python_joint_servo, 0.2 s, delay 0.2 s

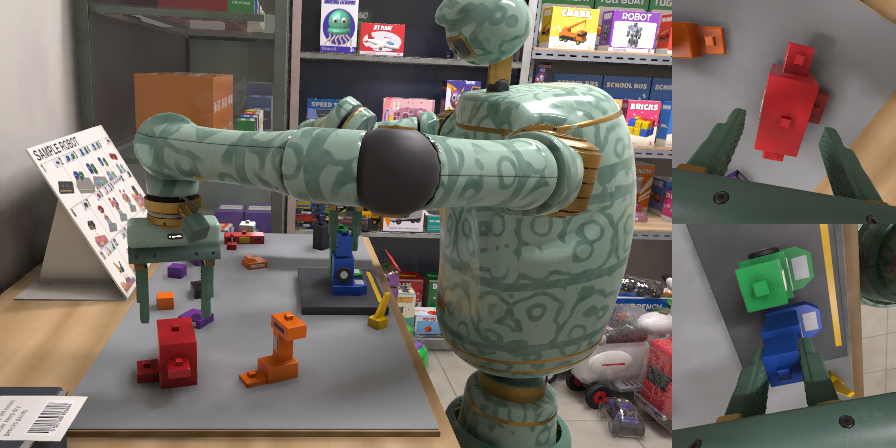R joints 93 10 -77 118 -138 131 148, 343 8 117, 0 0 -100, -100 -2 0, 26. L joints 107 42 -98 79 -118 106 108, 583 281 101, 0 0 -100, 97 26 0, 66. Torso joints 273. Base. Camera 436 1020 416, -7 -97 -25, -100 6 5
right.servo_j([1.622, 0.176, -1.343, 2.053, -2.415, 2.278, 2.581])
right.gripper.move(0.026)
left.servo_j([1.874, 0.730, -1.714, 1.374, -2.055, 1.854, 1.877])
left.gripper.move(0.066)
torso.move(0.273)
base.move(0.000, 0.000, 0.000)

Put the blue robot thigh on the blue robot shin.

right.servo_j([1.604, 0.182, -1.358, 2.059, -2.430, 2.263, 2.586])
right.gripper.move(0.000)
left.servo_j([1.874, 0.728, -1.714, 1.370, -2.055, 1.854, 1.875])
